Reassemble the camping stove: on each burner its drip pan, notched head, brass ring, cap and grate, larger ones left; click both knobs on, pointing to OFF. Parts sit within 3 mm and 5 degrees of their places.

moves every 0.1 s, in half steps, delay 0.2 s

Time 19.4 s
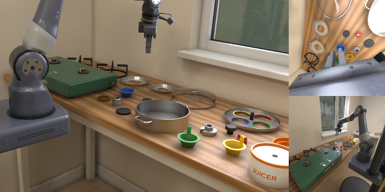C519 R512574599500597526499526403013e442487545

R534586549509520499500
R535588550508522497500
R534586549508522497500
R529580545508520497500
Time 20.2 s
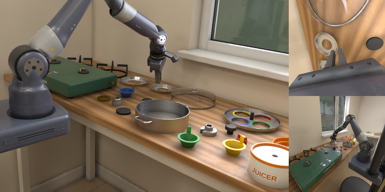C519 R525610619510594534472535411013e461505561

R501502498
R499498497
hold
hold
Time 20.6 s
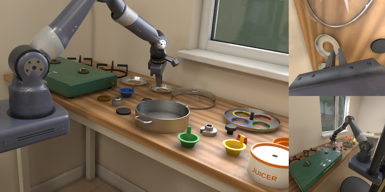C519 R525612619511593534472536411013e462506562

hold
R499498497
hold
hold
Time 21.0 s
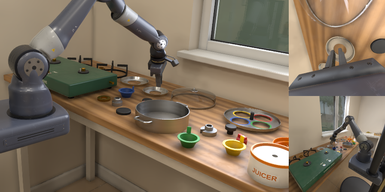C519 R525612619511593534472536411013e462506562

R496482494
R491466485
R473460461
R454468435
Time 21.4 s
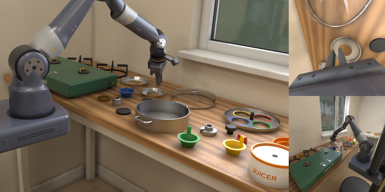C519 R525608618511593534472536411013e460504560

R448494428
R454520435
R471530460
R488528482
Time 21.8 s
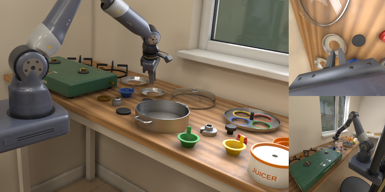C519 R515607604511593534472536411013e453495552

R498518495
hold
hold
hold
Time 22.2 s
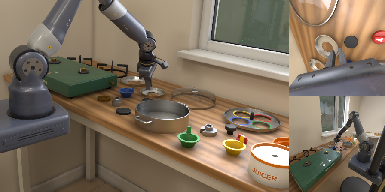C519 R513611602511593534472536411013e455496552

R499506502
R498516504
R501526507
R503532508
R503534508
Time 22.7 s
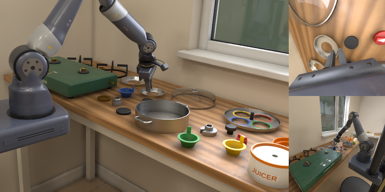C519 R513614603511593534472536411013e456498554

R503528508502502501500
R501520507
R500512504
hold
